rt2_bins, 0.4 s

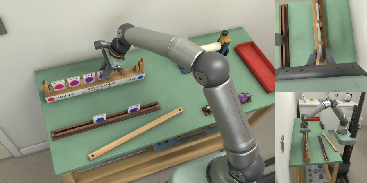R 580 348 83, -1 43 -90, 100 2 0, 28. Base. Camera -55 508 940, 49 -26 -83, -34 -94 10

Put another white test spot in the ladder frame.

0 120 127 163 128 128 128 190 128 128 128
